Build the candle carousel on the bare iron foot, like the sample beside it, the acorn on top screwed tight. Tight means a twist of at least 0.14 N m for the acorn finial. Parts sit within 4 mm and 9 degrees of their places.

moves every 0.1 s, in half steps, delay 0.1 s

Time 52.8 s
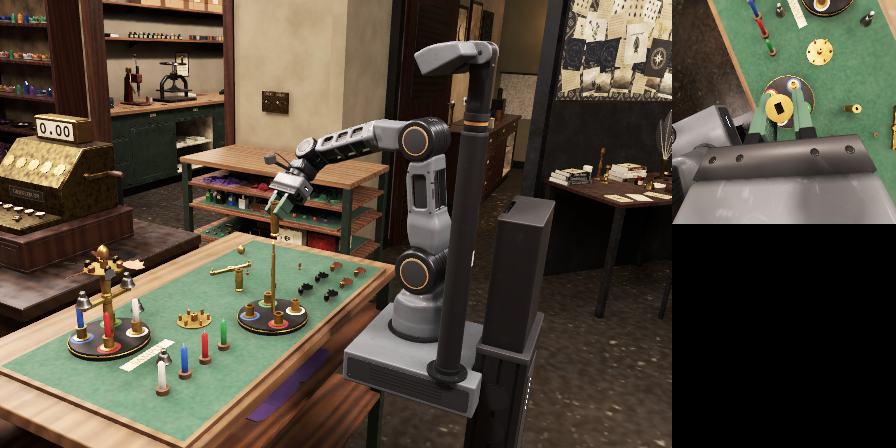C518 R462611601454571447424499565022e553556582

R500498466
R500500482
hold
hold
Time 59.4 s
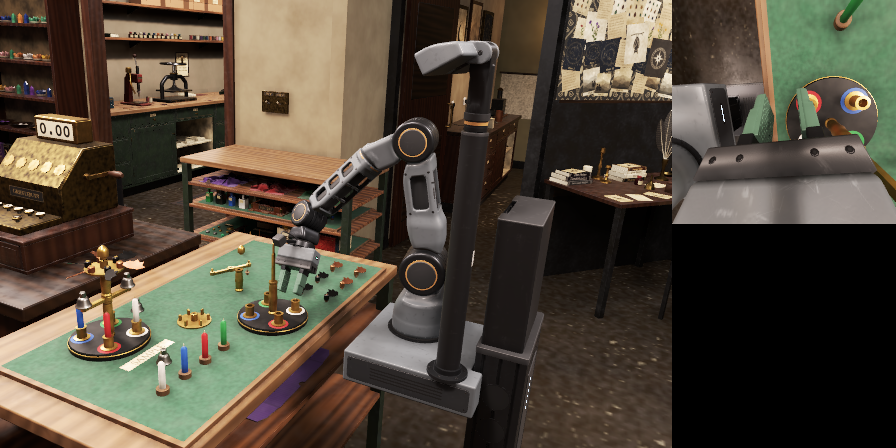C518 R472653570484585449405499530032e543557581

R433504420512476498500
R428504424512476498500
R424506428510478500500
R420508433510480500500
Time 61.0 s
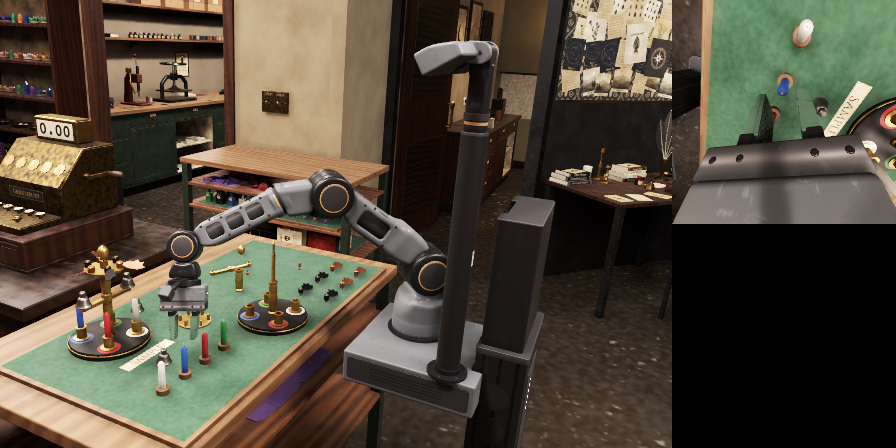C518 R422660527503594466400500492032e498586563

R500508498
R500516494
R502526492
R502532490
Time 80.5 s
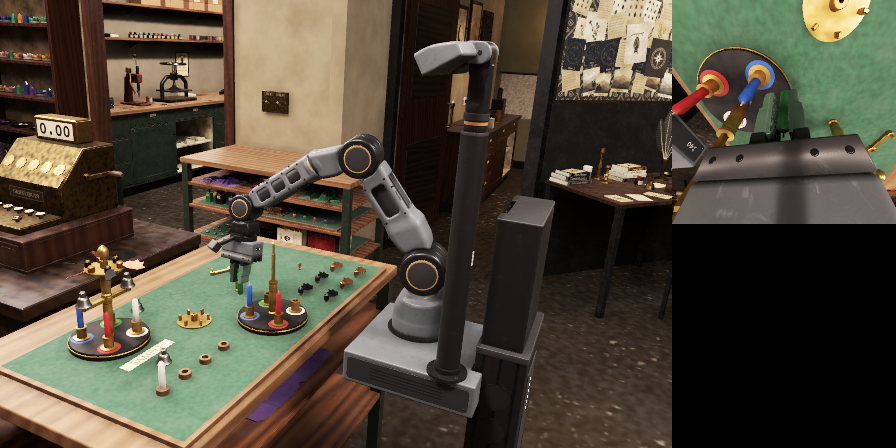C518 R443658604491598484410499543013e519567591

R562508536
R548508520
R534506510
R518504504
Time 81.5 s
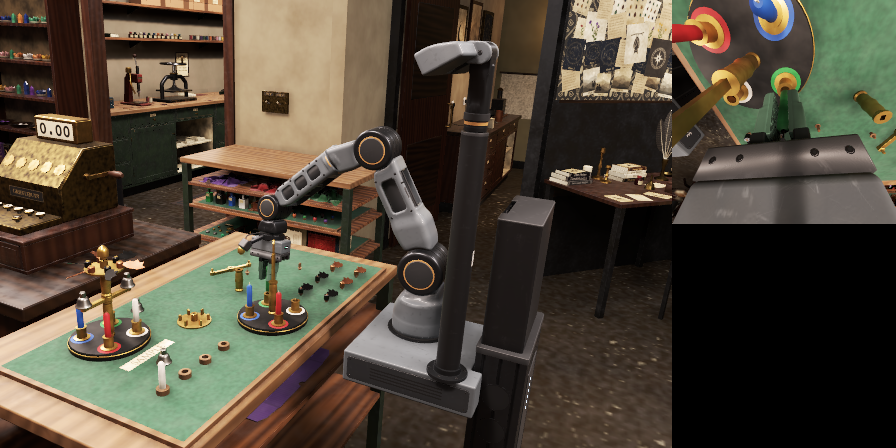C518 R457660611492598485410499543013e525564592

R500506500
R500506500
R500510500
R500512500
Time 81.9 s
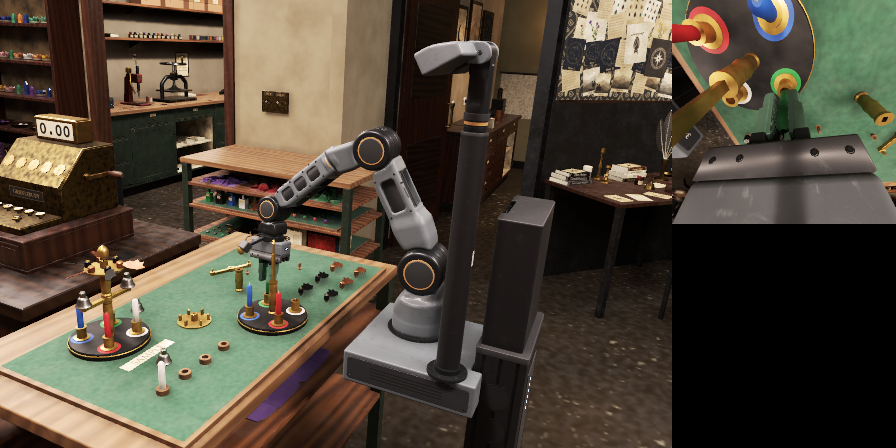C518 R457662611492598485410499543013e524564592

R500512500
R500512500
R500510500
R500510500
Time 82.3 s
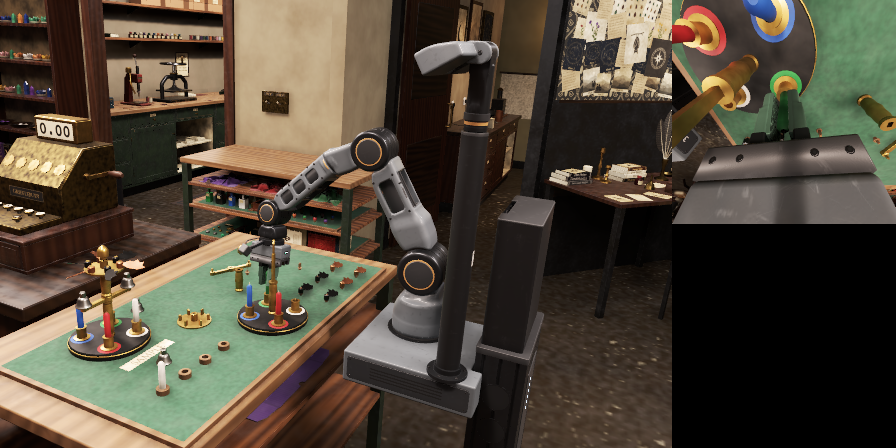C518 R457665611492598484410499543013e523565593

R500508500
R500504500500500500510
R500502500
hold
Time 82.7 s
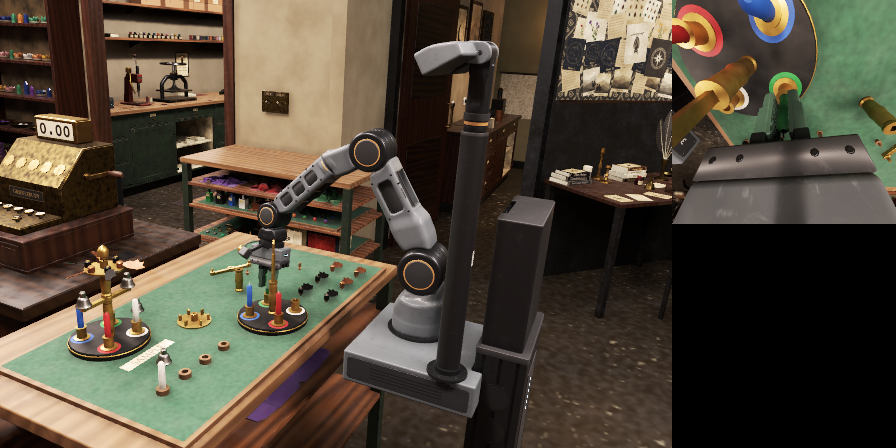C518 R457666611492598485410499543013e523565593

hold
hold
hold
hold
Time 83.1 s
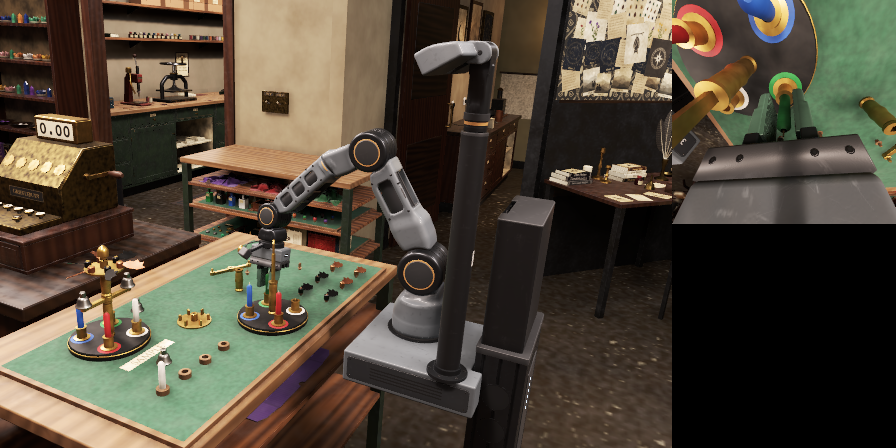C518 R457666611492598484410499543023e523565593

R500486502
R502472504
R504452508
R502438510
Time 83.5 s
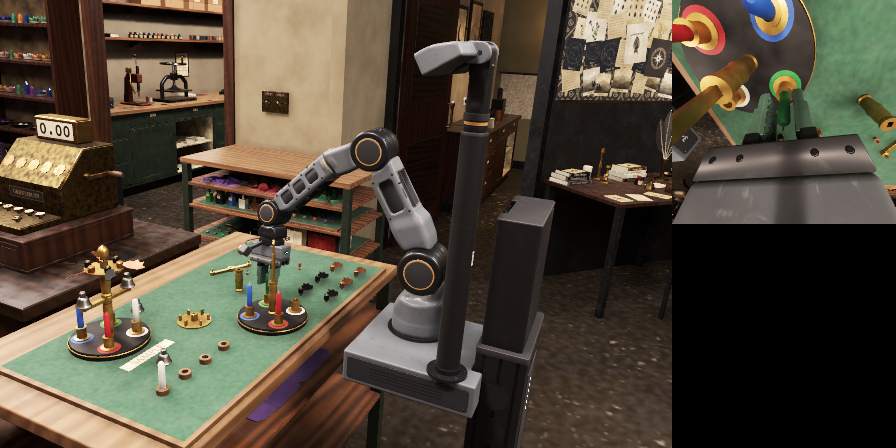C518 R457662612492598484410499543023e526564592

R490434506500502500500
R474442498500504500508
R450456474500508500500
R432470450500510500500
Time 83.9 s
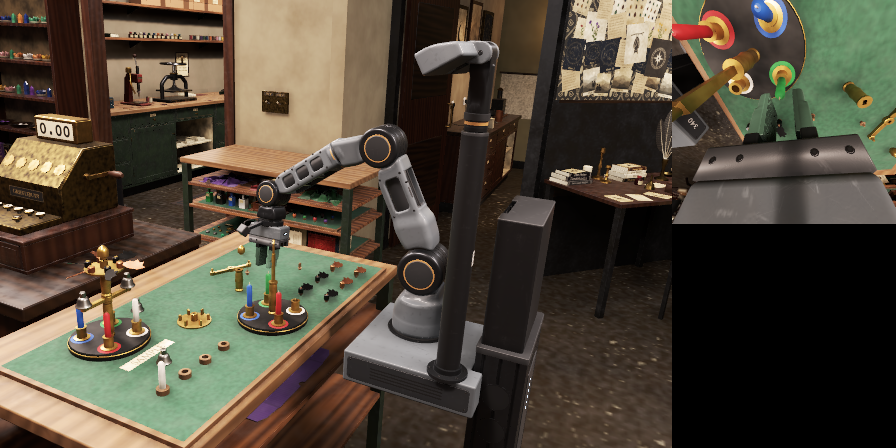C518 R453648612491598485411499545023e527563590

R430484430500510500500
R435494418500510500500
R445500410500510500500
R451504408500510500500
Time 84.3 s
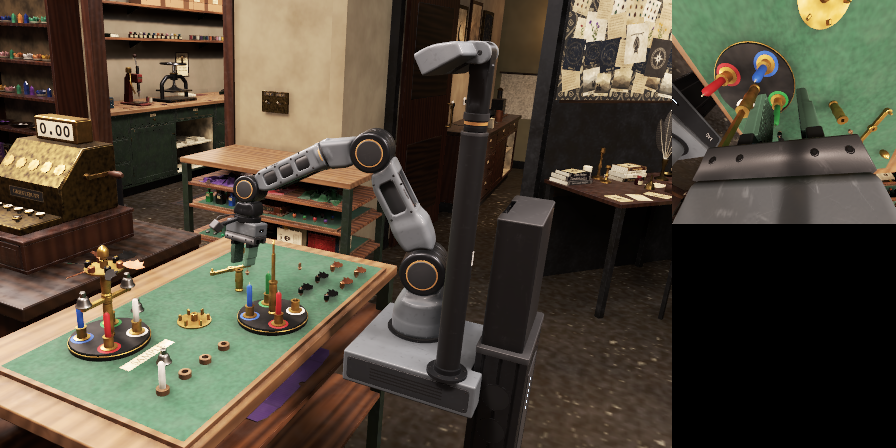C518 R439645596490599486415499552031e520566585

R455508406498508502500
R459510404498508502500
R463512402500508500500
R467514400500506500500
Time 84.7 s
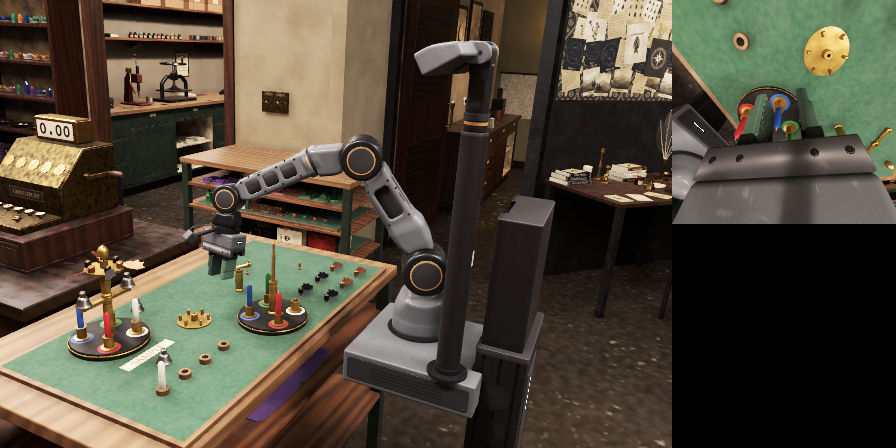C518 R429647575489598486418499558031e513570578

R471514400498506500500
R473516400498506502500
R475518400500504502500
R477518400500504500500
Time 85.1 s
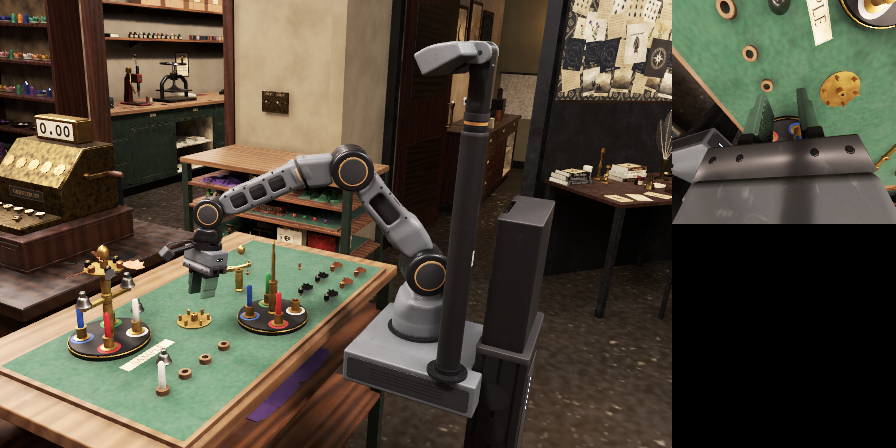C518 R423650553488598486421499561031e507575570

R479518402500504500500
R481520400498504500500
R483522400
R485524402500502500500
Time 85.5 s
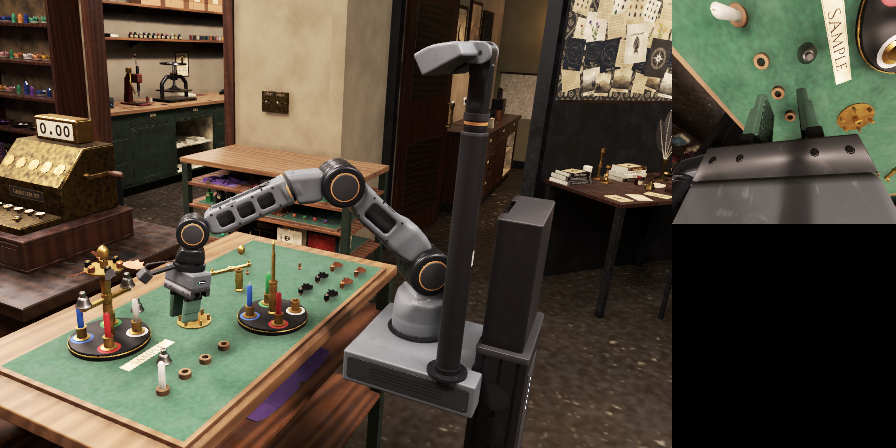C518 R418654531489598486423500563031e501583560

R487524414500502502500
R492520428
R494514448
R496510466
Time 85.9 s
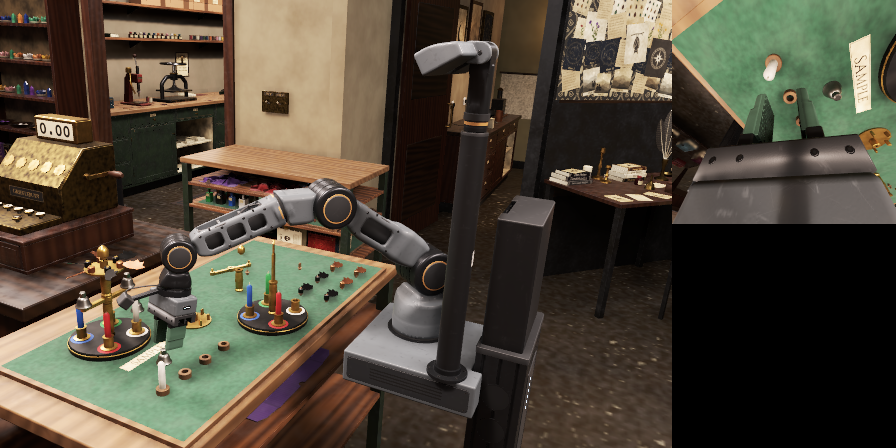C518 R416659513488598487423499564031e498592552

R498506484
hold
hold
hold
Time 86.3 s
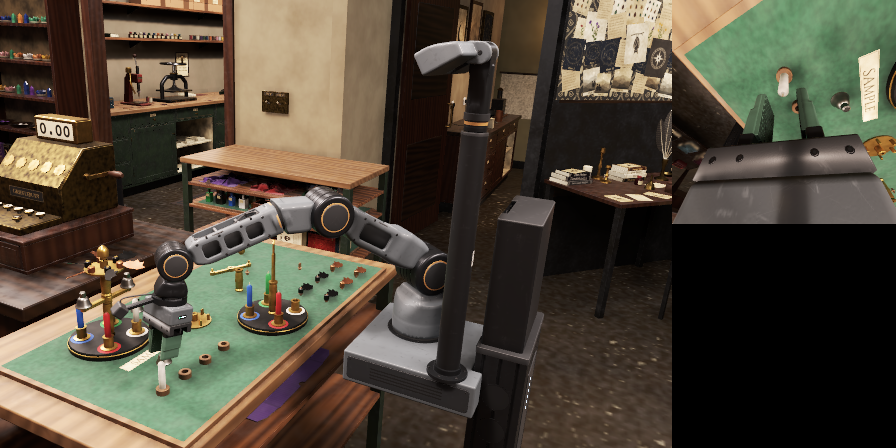C518 R415660510488598487423499564031e497593550

hold
R500506500
R498516498
R498526496
R496532494
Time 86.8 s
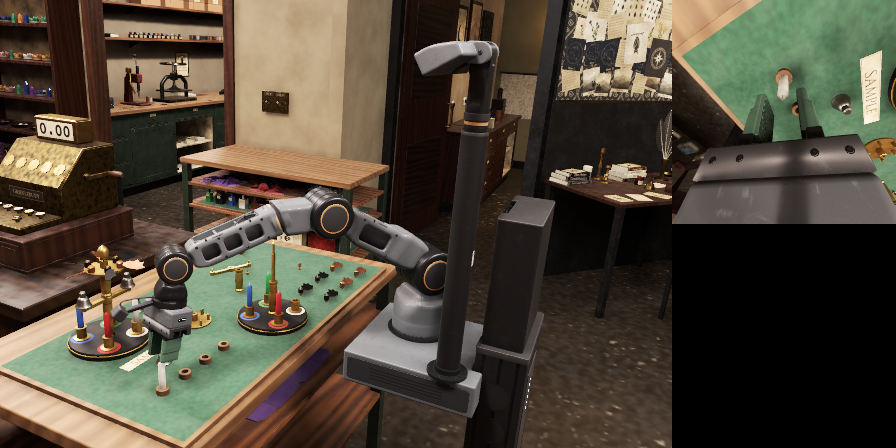C518 R415663510488598486423499564031e496594550

R496536494
R496538494
R498534496
R498526498500500500478
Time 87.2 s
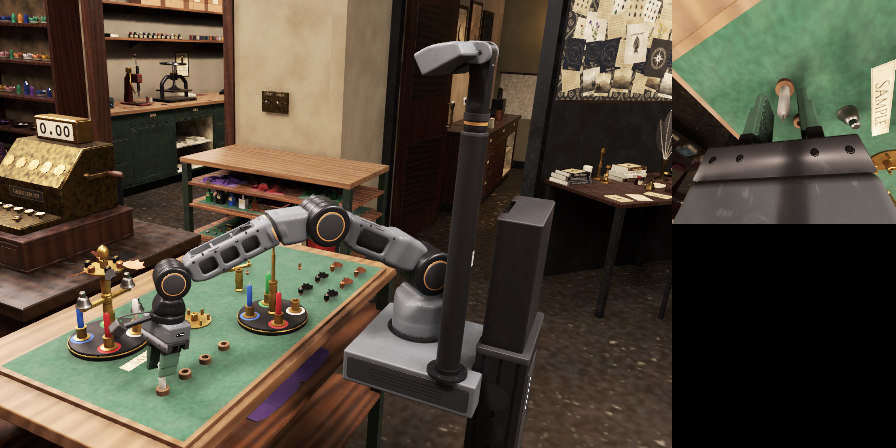C518 R414671509488598487423499564031e494599549

R498514498
R498506500
R500502500
hold
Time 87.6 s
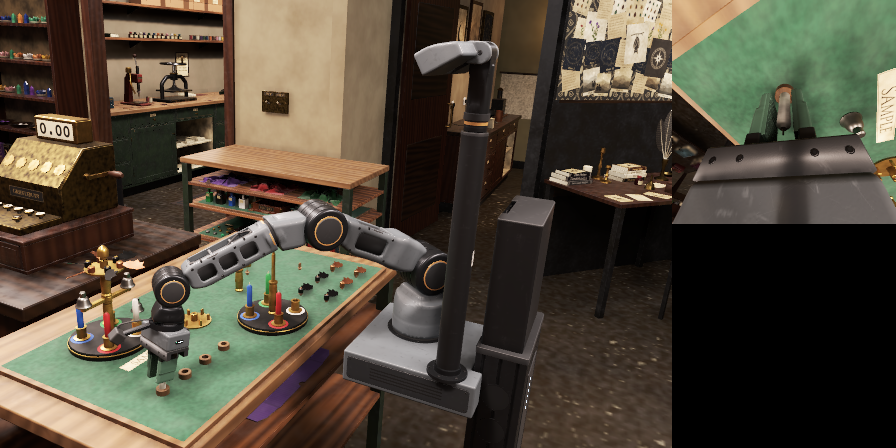C518 R414673508488598487423499564014e494600548

hold
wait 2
R500486500
R502472502
R508464514500504500500
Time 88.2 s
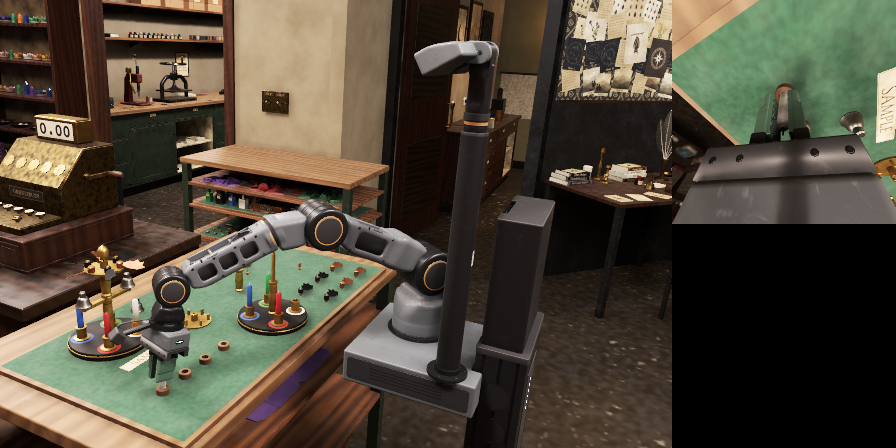C518 R414672508488598487423499564013e494599549

R516466530500508500500
R532464554500514500500
R550464576500522500500
R561464586500528500500
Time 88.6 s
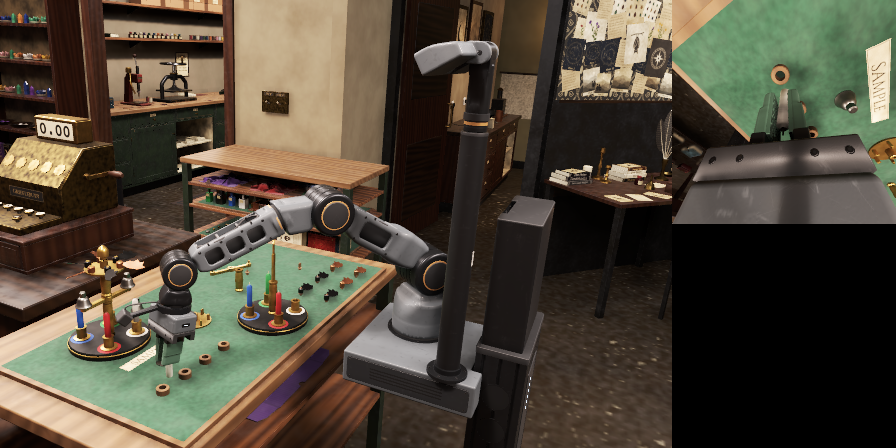C518 R419664517486598487429499570013e502585555

R563466586500530498500
R565470584500530498500
R569472582502532498500
R573474582502534498500
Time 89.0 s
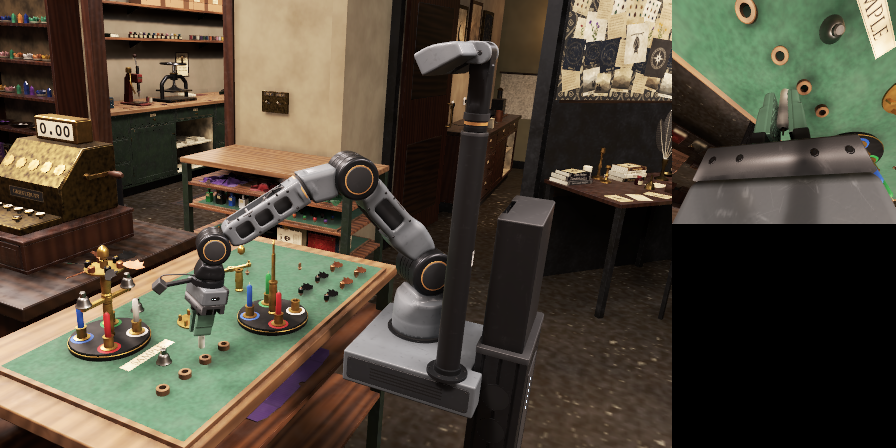C518 R433657535484598490446500584013e515569565

R575478580500536498500
R577480578500538498500
R578482575500540498500
R580488573500542498500
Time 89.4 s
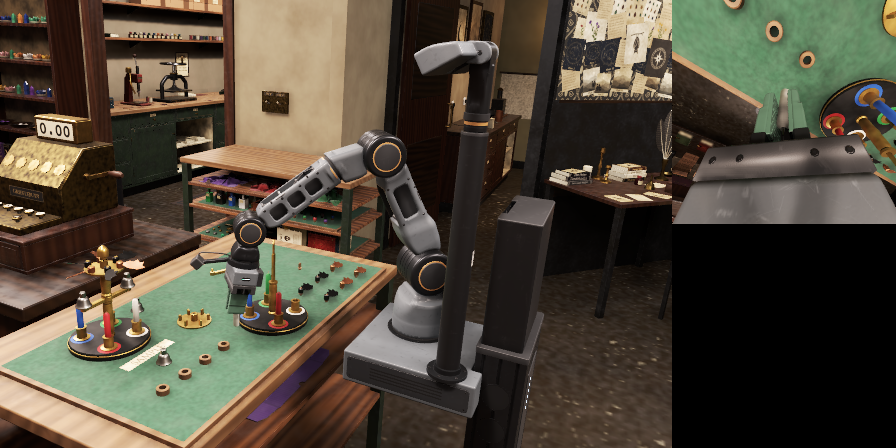C518 R450652552483598494471500596013e532560572

R582492573500544498500
R582498571500548498500
R580504573500550498500
R575514580500550498500
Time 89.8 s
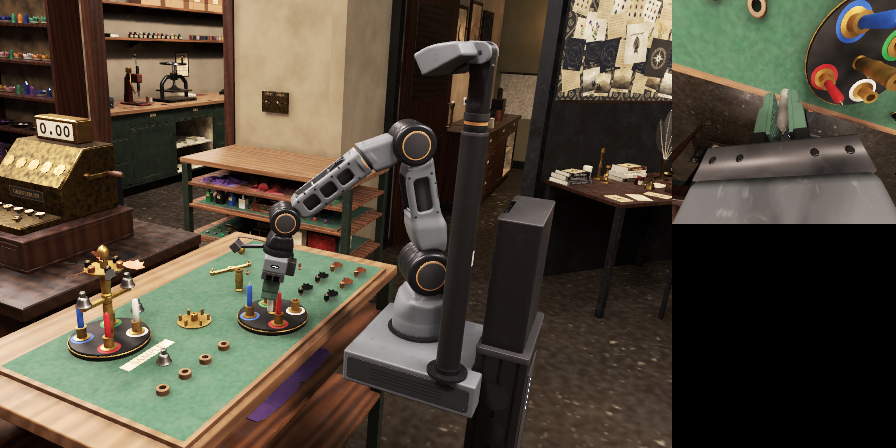C518 R468651568482598500505501600013e549556577

R563522586500548498500
R539528594500540498500
R513530600502530498500
R495526592502520498500
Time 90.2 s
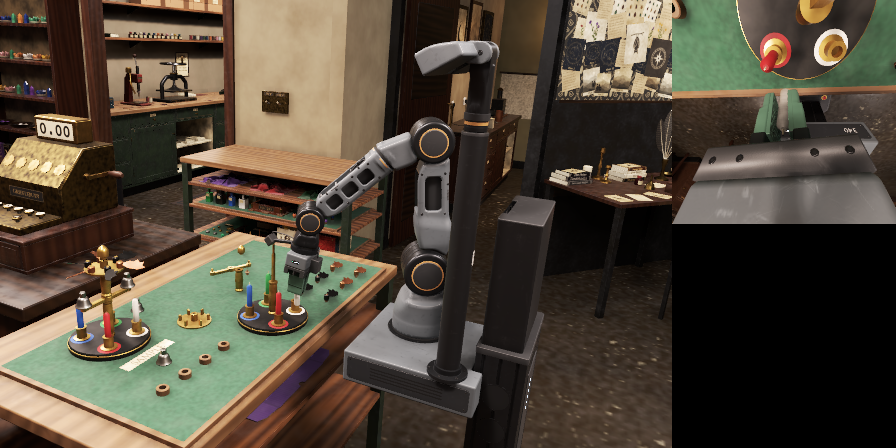C518 R479656587484599504536502593013e553556579

R482518576502510500500
R482510554500504500500
R484506538
R490504520
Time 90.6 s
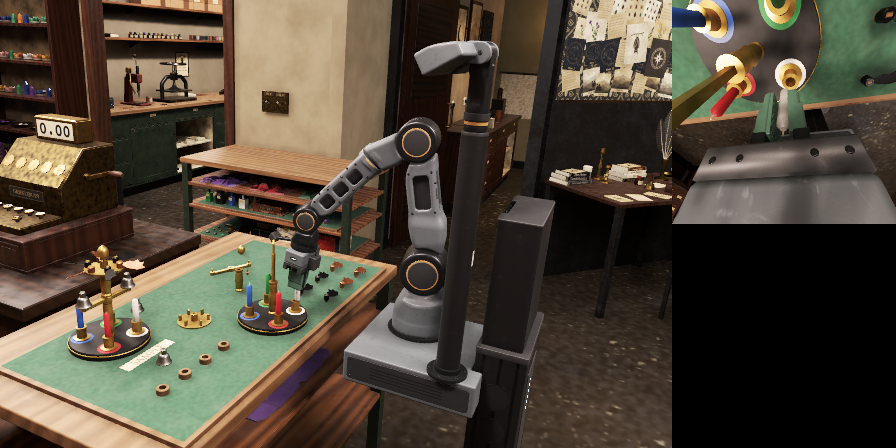C518 R477660602485599505543502590013e546556582

hold
hold
hold
hold
R500502500498500498500
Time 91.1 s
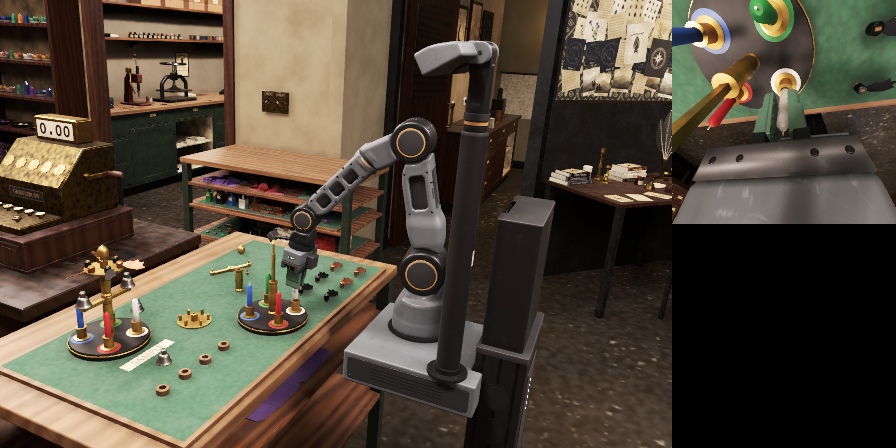C518 R476660603485599506543502590013e545557582

R500504502496500496500
R498506502
R498508500
R500510498
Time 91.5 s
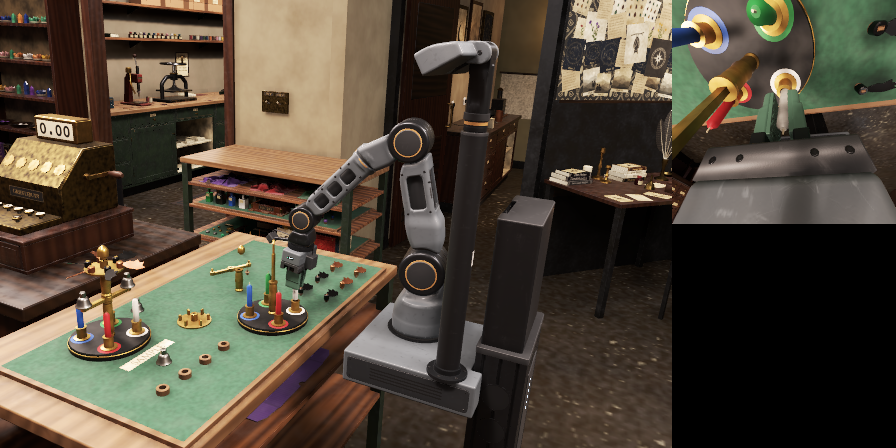C518 R476662604486599504543502590013e543557583

R500510500
R500510500
R500512502
R500512502
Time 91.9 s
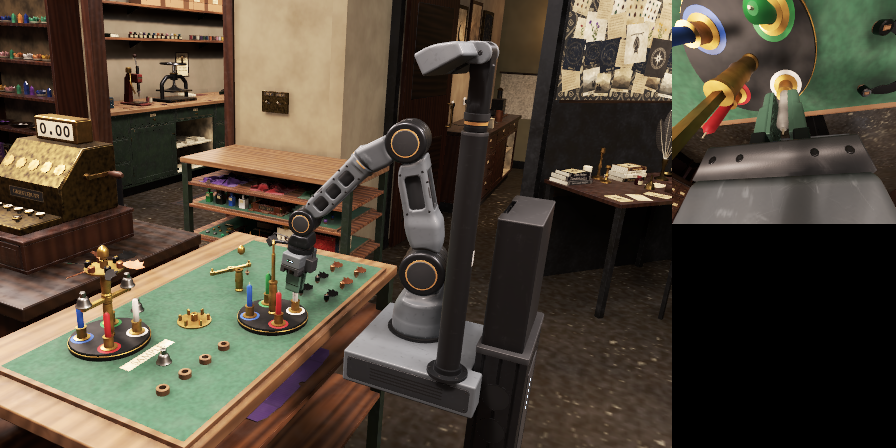C518 R476664603487599504543502590013e542557583

R498512500
R498510500
R500504502502500500510
R500502502
